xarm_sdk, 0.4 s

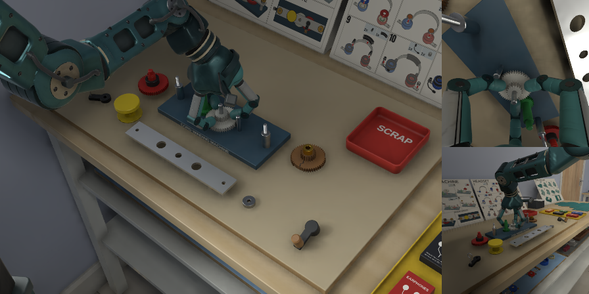R 429 -254 37, 0 0 -100, 7 100 0, 35, tips 0 -27 136, 22 13 136, -22 13 136. Base. Camera -441 -454 894, 67 16 -72, 13 -99 -9
arm.set_servo_cartesian([428.8, -254.3, 36.6, -179.8, 0.1, 175.9])
arm.set_gripper_position(200)
arm.move_thumb(0.0, -26.6, 136.1)
arm.move_index(21.8, 12.6, 135.8)
arm.move_middle(-22.0, 12.7, 136.1)
base.move(0.0, 0.0, 0.0)

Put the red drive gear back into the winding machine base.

arm.set_servo_cartesian([430.5, -251.1, 72.3, -179.8, 0.1, 175.8])
arm.set_gripper_position(204)
arm.move_thumb(0.0, -26.6, 136.5)
arm.move_index(22.6, 12.9, 136.7)
arm.move_middle(-22.9, 13.3, 136.6)
